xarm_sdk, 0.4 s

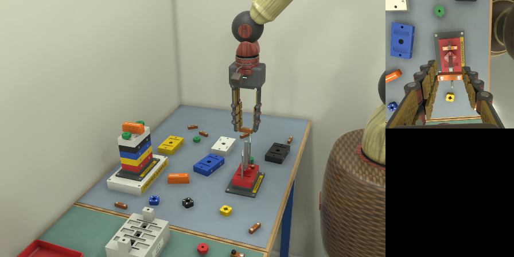R 425 0 203, 0 -1 -100, -99 12 0, 38. Camera 243 1006 705, 29 -84 -45, -95 -30 -5
arm.set_servo_cartesian([425.3, -0.3, 203.3, 179.9, -0.8, -96.9])
arm.set_gripper_position(248)

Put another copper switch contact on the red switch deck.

arm.set_servo_cartesian([427.0, 28.7, 131.1, 179.8, -0.2, -95.2])
arm.set_gripper_position(187)
